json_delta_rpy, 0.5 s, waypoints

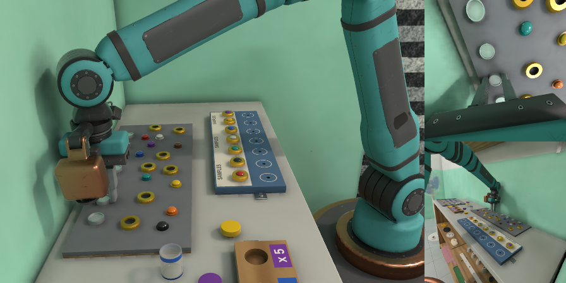R 702 376 27, 0 0 -100, -98 -18 0, 27. Camera 401 948 414, 14 -90 -42, -99 -15 -2

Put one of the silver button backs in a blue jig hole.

{"arm": {"position": {"x": -6.0, "y": -2.5, "z": 28.1}, "rotation": {"roll": 0.2, "pitch": 0.1, "yaw": 0.0}, "grip": 0.00}}
